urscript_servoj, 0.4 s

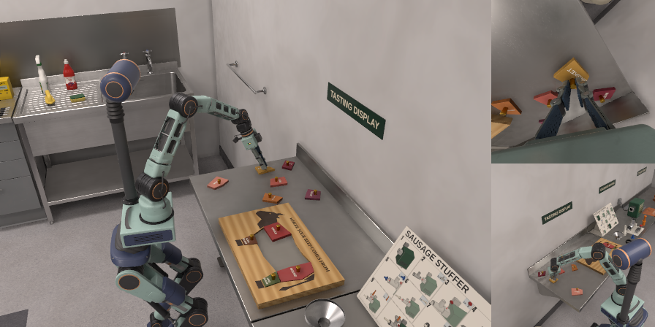R joints -35 28 0 94 -27 46 72, 562 257 48, 39 -13 -91, 34 94 1, 15. Torso joints 266. Base. Camera 155 -1556 1142, 15 85 -50, 98 -19 -2
servoj([-0.6076, 0.4967, -0.0014, 1.6363, -0.4725, 0.8086, 1.2492])
rq_move(228)
set_torso([0.266])
set_base([0.000, 0.000, 0.0000])

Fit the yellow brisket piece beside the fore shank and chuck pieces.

servoj([-0.5044, 0.3745, 0.0384, 1.6719, -0.4168, 0.8291, 1.0300])
rq_move(242)
